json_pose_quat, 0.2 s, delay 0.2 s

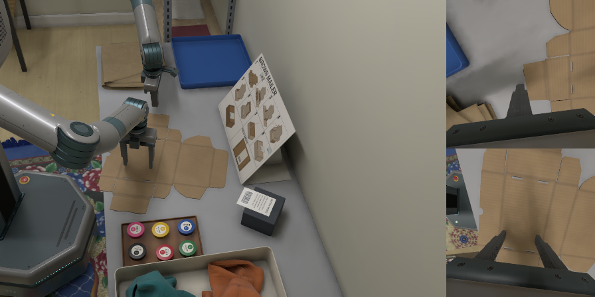R 550 -46 815, -1 0 -100, 100 0 -1, 80. L 552 256 830, 0 9 -100, 0 -100 -9, 0. Base. Camera 837 -1083 2092, 0 67 -74, 99 9 9
{"right": {"position": [0.550, -0.046, 0.815], "rotation": [0.002, -0.706, -0.708, 0.005], "gripper": 0.080}, "left": {"position": [0.552, 0.256, 0.830], "rotation": [0.046, -0.999, -0.001, -0.001], "gripper": 0.000}, "base": [0.000, 0.000, 0.000]}

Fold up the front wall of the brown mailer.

{"right": {"position": [0.552, -0.045, 0.786], "rotation": [-0.001, -0.706, -0.708, 0.000]}, "left": {"position": [0.552, 0.258, 0.806], "rotation": [0.050, -0.999, 0.000, 0.001]}}
